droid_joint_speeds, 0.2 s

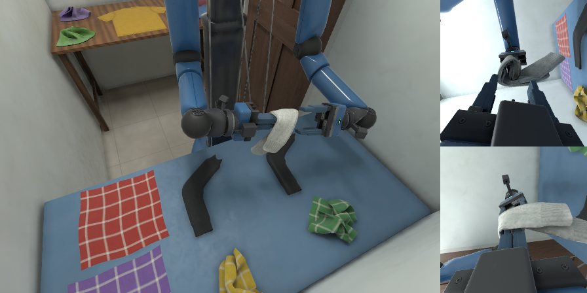R joints 13 -11 110 81 -96 -3, 394 -66 1013, 16 97 -18, 16 -20 -97, 6. L joints 4 4 78 97 -106 144, 408 27 994, -17 -97 16, 46 -23 -86, 57. Torso joints 739. Base. Camera 718 -380 1444, -55 25 -79, 39 92 2

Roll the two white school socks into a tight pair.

[-0.01, 0.00, 0.00, 0.00, 0.02, -0.50, 0.96, 0.01, 0.01, 0.00, -0.01, -0.01, 0.50, 0.40, 0.000, 0.000, 0.000, 0.00]
